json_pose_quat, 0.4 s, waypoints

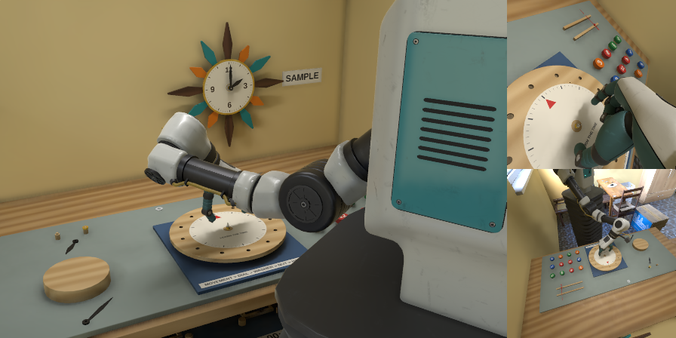R 514 -301 83, -1 0 -100, -35 -94 1, 44, tips 15 8 120, 15 90 126, 6 43 74, -10 40 66, -21 39 59. Base. Camera -109 524 590, 52 -77 -37, -83 -56 0
{"arm": {"position": [0.514, -0.301, 0.083], "rotation": [0.002, 0.984, -0.176, -0.004], "gripper": 0.044, "thumb": [0.015, 0.008, 0.120], "index": [0.015, 0.090, 0.126], "middle": [0.006, 0.043, 0.074], "ring": [-0.010, 0.040, 0.066], "little": [-0.021, 0.039, 0.059]}, "base": [0.000, 0.000, 0.000]}

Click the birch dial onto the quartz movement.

{"arm": {"position": [0.514, -0.302, 0.073], "gripper": 0.019, "thumb": [0.016, 0.024, 0.107], "index": [0.016, 0.072, 0.108], "middle": [0.006, 0.043, 0.075]}}
